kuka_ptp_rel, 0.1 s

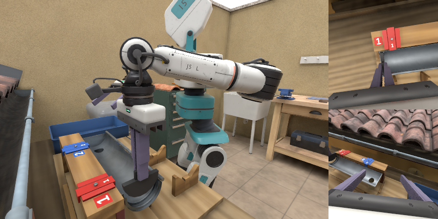R joints 101 9 -105 103 -143 40 -103, 509 195 286, 54 68 -49, 78 -63 -1, 128. L joints 126 98 -115 92 85 -101 -152, 324 598 207, -1 0 -100, 54 -84 -1, 7. Torso joints 370. Base. Camera 302 930 438, -9 -97 -24, -100 9 1

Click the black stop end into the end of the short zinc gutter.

R: PTP_REL {A1 0.07, A2 -0.24, A3 -0.19, A4 -0.53, A5 0.72, A6 -0.39, A7 -0.37}
R: GRIP(119.0)
L: GRIP(0.4)
